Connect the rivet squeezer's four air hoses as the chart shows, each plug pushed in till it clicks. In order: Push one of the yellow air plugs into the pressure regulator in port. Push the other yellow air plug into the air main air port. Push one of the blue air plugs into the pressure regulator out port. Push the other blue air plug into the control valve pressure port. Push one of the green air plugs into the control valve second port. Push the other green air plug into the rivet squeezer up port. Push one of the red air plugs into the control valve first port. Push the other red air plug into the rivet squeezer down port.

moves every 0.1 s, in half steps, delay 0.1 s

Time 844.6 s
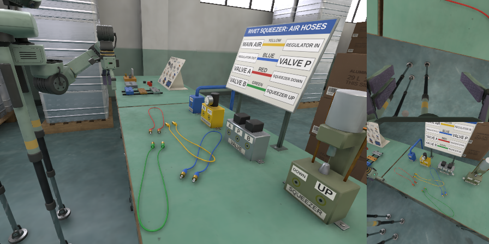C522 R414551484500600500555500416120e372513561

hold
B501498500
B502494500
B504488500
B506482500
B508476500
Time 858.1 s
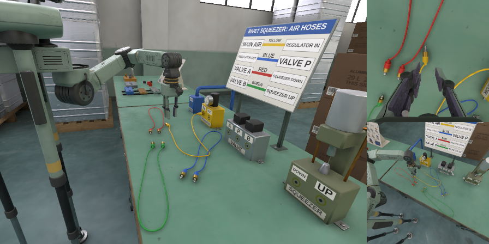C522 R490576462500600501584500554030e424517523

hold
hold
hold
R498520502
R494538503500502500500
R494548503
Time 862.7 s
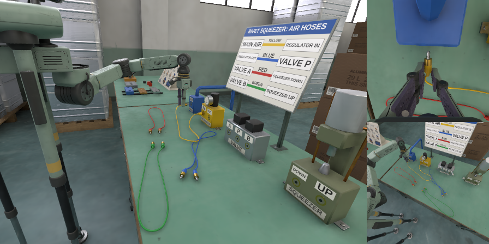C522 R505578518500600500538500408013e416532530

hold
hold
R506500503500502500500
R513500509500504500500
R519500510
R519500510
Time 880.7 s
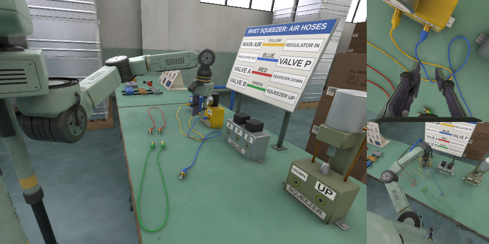C522 R523570451495600504579507439030e437524450

R484500425498394498500
R486500425498390498500
R486502425500388498500
R486500425500390498500e484456486
R486500425500392498500e486450481
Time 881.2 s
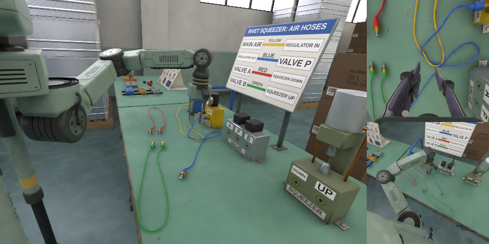C522 R519570431496600499594504533030e433518449

R488500425500392498500e491466487
R489500429500396498500e497488494
R489500429500398500500e504500500
R487500429500398500500e508496497
R489500429500396500500e512492495
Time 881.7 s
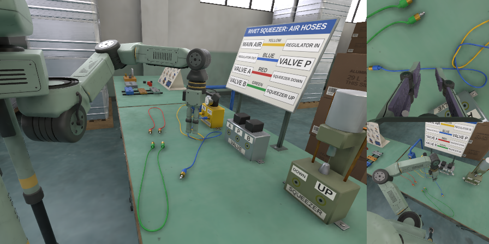C522 R515570411499600498525502597030e431510446

R487500429502396500500e518498496
R487500429500398500500e524502497
R489500431500398500500e527496493
R489504431500400502500e540514498
R486510425500398502500e555542506
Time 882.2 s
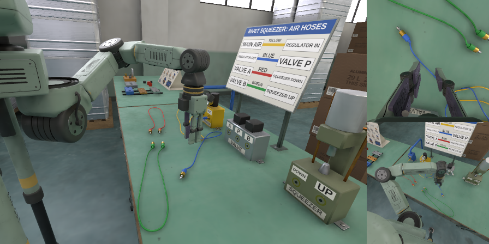C522 R512570392501600500436500577030e436509445

R487520429500416502500e559548506
R489526435500442502500e554534498
R490526447500466500500e540516494
R492518465
R496510482498498500500
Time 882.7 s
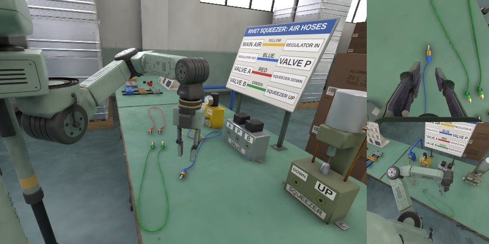C522 R508575375500600501405500530030e450517444

hold
hold
hold
R498518502500498500500
R496536504500496500500
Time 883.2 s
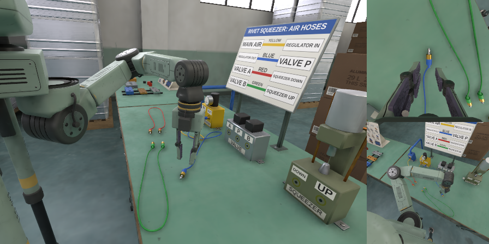C522 R508576374500600500405500530030e451517444

R496546504
R498546502500498500500
R498536500
R500526500
R500512500
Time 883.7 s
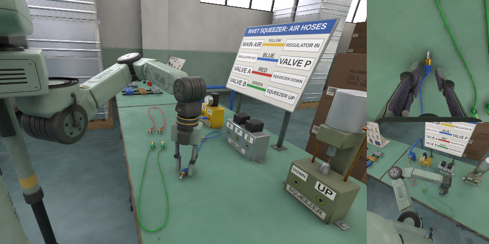C522 R507587374500600500404500528030e452521445

R500504500
hold
R500500500500500500470
hold
hold
hold
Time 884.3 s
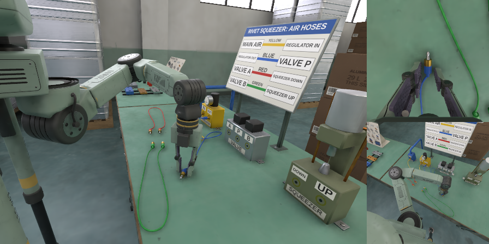C522 R507589374500600500404500528022e452521445

hold
hold
hold
hold
hold
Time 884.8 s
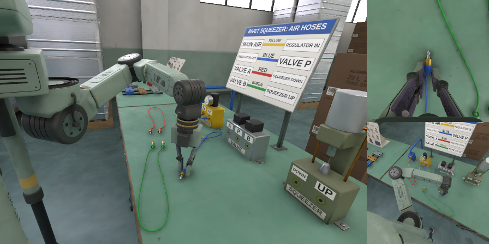C522 R507589374500600500404500528013e452521445

hold
R500484502
R500466502
R505448506500504500500
R511436511500512500500e496488496
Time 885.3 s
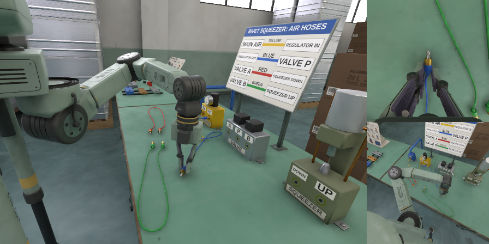C522 R507585375500600500404500528013e451520445

R520432520500536500500
R525438526500562500500
R527456529500584502500
R527478531500600502500
R529494531500608500500e510522503
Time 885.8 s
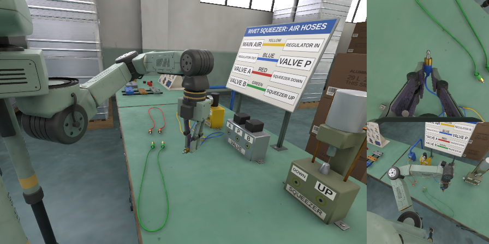C522 R513569380500600500424500565013e451520445

R529500531500610498500e506514501
R527500531502608498500e500500500
R529500531500610500500e506506499
R529500531500610500500e502496498
R529502531500608498500e502502500
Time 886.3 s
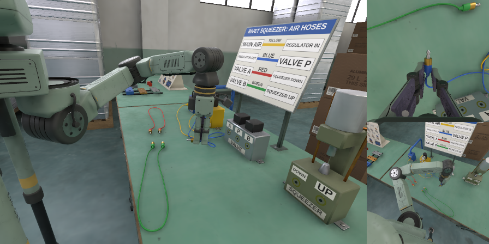C522 R520568389499600500515500599013e453525446

R527500529500606498500e500494498
R527500529500608500500e508502497
R529500531500610500500e506498497
R529500529500610500500e506498497
R529498529500610498500e514510497
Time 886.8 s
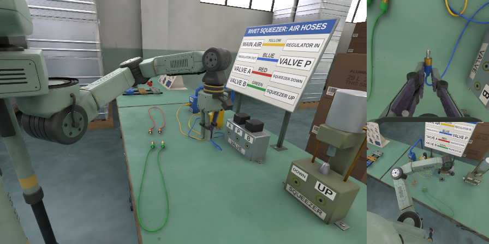C522 R528568397499600500592501540013e454524445

R531500529500610498500e512500495
R531504529500608500500e512498495
R533504525502608500500e518514496
R535516523500604498500e515504494
R537528522500598498500e517502492
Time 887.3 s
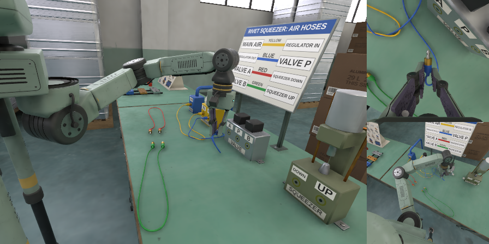C522 R537569404499600500582501443013e458526444

R534534519500576500500
R530536513500546500500
R523530510502524498500
R515518505502508498500
R506508503
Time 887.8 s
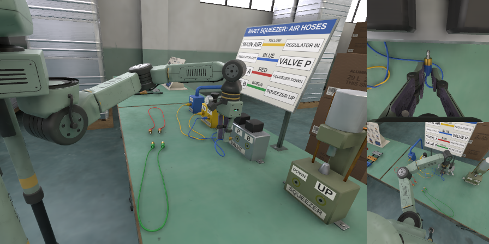C522 R545577409499600500536500407013e463530443

hold
R500500500
hold
hold
R506500501
R512498503
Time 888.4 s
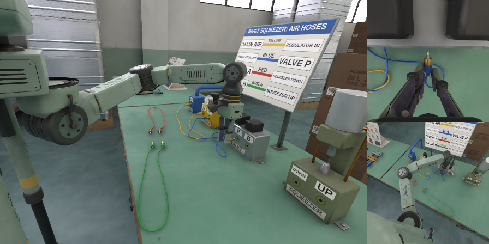C522 R546578409500600500536500407013e463530443

R517498504
R519500506
R521500508500500500500
R523500508
R523502510
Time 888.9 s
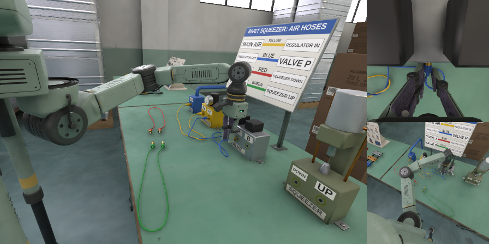C522 R551578411499600500536500407013e467530441

R523502510
hold
hold
R506502501
R498502500
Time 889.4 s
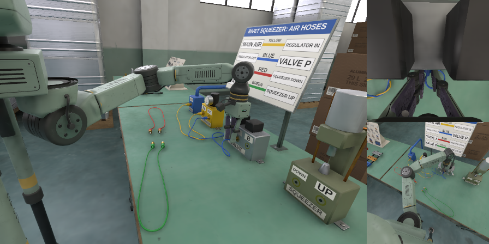C522 R552578411498600500536501407013e469531439

R498502498
hold
hold
R498500500500500500517
hold
